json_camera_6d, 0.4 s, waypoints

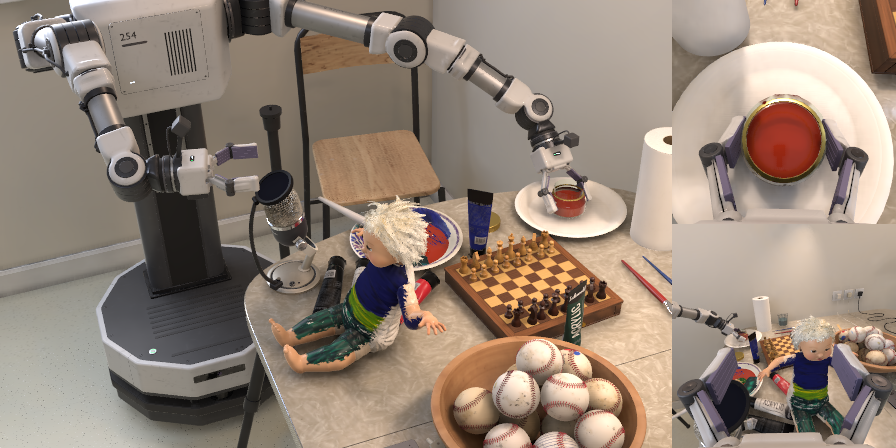R -133 -99 1599, 100 -9 5, 9 57 -82, 96. L 510 -44 2044, 33 94 -14, -91 27 -31, 76. Camera 1171, -5 -82 -57
{"right": {"position": [-0.133, -0.099, 1.599], "rotation": [-0.046, -0.819, -0.572, 0.088, 0.567, -0.819], "gripper": 0.096}, "left": {"position": [0.510, -0.044, 2.044], "rotation": [0.252, -0.224, -0.941, -0.911, 0.273, -0.309], "gripper": 0.076}}

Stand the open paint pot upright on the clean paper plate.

{"right": {"position": [-0.133, -0.099, 1.600], "rotation": [-0.046, -0.819, -0.572, 0.088, 0.567, -0.819], "gripper": 0.096}, "left": {"position": [0.510, -0.042, 2.046], "rotation": [0.253, -0.225, -0.941, -0.911, 0.272, -0.310], "gripper": 0.066}}
